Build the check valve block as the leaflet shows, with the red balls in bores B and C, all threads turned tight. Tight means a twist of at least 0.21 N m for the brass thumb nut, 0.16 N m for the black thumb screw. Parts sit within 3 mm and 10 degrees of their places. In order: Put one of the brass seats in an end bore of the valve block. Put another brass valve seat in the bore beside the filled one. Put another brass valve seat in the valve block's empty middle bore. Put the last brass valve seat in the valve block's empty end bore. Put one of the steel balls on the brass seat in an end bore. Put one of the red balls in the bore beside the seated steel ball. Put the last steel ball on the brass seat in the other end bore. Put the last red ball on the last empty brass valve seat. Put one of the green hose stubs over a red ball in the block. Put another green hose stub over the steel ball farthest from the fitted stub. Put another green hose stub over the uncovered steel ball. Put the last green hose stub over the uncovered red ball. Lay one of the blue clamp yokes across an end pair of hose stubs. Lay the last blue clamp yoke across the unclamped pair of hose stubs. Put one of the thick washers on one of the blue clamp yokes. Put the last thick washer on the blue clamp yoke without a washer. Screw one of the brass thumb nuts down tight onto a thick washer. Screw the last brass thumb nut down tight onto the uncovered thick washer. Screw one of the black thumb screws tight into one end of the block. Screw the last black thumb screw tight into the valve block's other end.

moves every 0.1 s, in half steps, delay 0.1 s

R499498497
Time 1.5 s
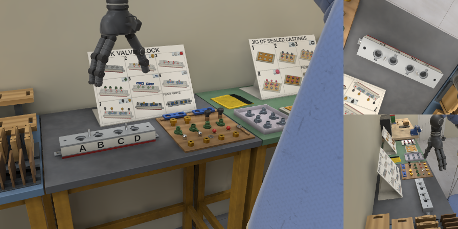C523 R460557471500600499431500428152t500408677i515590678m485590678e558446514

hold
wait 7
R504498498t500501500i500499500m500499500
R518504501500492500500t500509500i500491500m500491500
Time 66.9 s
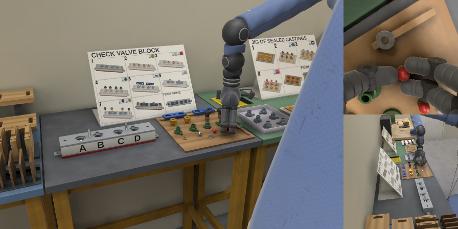C523 R549623512500600500483500401004t500485658i515514660m485510659e638493551

Rm500499500
Ri500497499
hold
hold
R501496498
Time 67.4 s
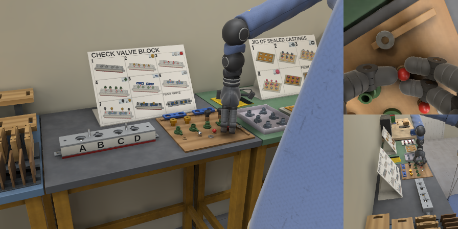C523 R549623512500600500483500401004t500485658i515514660m485509659e638493551

R501494498
R499490497
R499486497
R498478496
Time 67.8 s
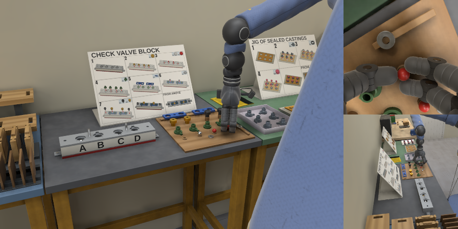C523 R549622512500600500483500401004t500485658i515514660m485509659e639493551

R496468495500498500500
R488450493500494500500
R475438491500490500500e496464491
R449434485500488500500
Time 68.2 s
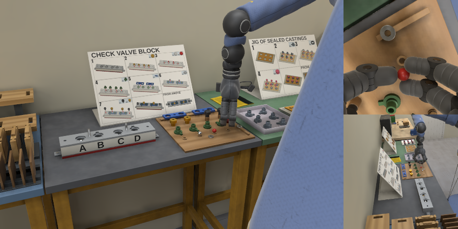C523 R547613511500600500487500401004t500485658i515513660m485509659e639487550

R424438480500488500500
R407456474501488498500
R399474472500488500500e394468492
R395488470500488500500e391478493
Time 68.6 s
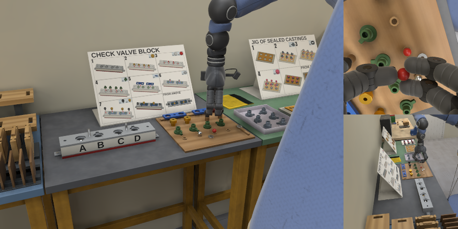C523 R531604507500600501495501400004t500485658i515513660m485509659e625480548

R398494469500488500500e395484490
R398498469499488502500e397492487
R395496470499488502500e401496485
R395496470499488502500e400500482
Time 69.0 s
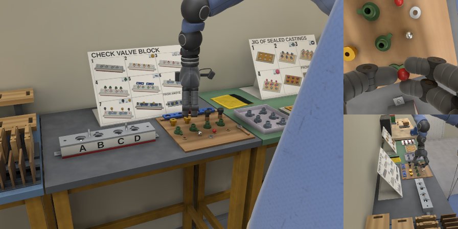C523 R509603502501600500503500400004t500485658i515513660m485509659e601475545

R395498470501488503500e403498477
R395498470501488503500
R398498469501488503500
R397498471501488503500t500502499i500496498m500500501
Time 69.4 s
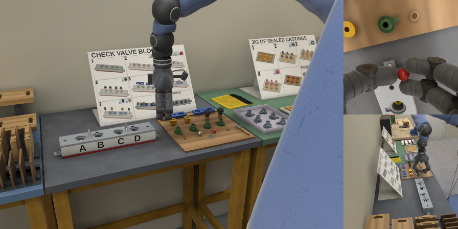C523 R487603496501600500512500401004t500485658i515513660m485509659e578474540

R397498471502488501500e408506463
R395498470500488500500e408504459
R395496470501488503500e414506457
R397500471501488503500e415510456
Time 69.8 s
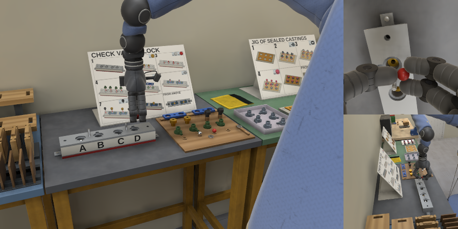C523 R464603490501600500521499402004t500485658i515513660m485509660e558474531

R400506470501488503500e414516453
R405514473502490501500e418522453
R413520475502488501500e426526455
R433528480501488503500e441530466
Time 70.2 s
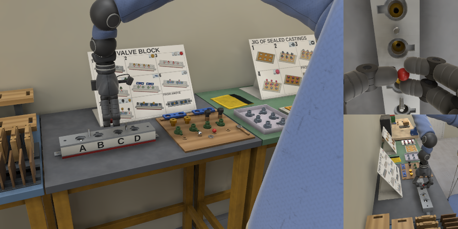C523 R443605485501600500529500404004t500485658i515513660m485509660e539476521

R455534486501488503500e458532481
R477530492501488503500e475524491
R491520495501490503500
R499510497501494503500
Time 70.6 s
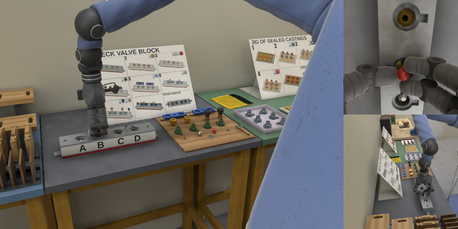C523 R434612482501600500538500407004t500485658i515513660m485509660e529481515

hold
R501498498t500501500i500497499
hold
hold
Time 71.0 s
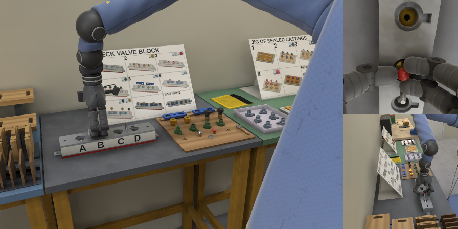C523 R434613483500600500539500408004t500485658i515513660m485509660e529482515

hold
hold
R502498497
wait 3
Ri500499499
Rt500501500i500499500
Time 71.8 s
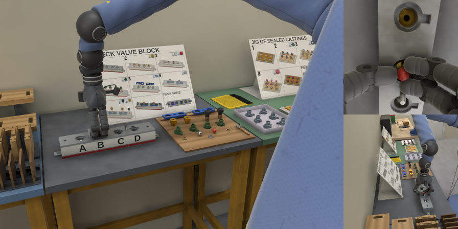C523 R435613482499600500539500408004t500485659i515513660m485509660e529482515

Rt500498500i500502500m500502500
Rt500497500i500503500m500503500
Rt500495500i500504500m500505500
Rt500495500i500505500m500508500
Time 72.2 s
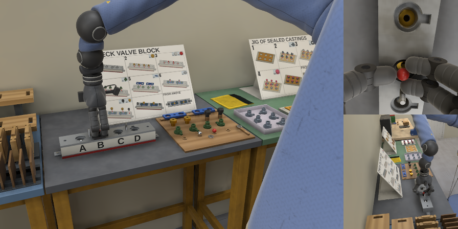C523 R435613482500600500539500408008t500483659i515515660m485511660e529482515

Rt500498500i500503500
hold
hold
hold
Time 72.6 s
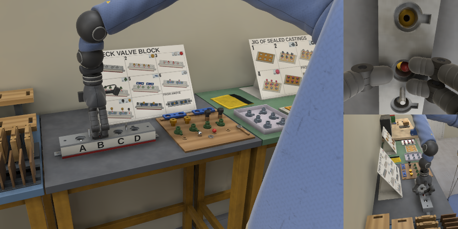C523 R435613482500600500539500408016t500480659i515519660m485518660e529482515

hold
hold
R501480498
R507464500501502498500
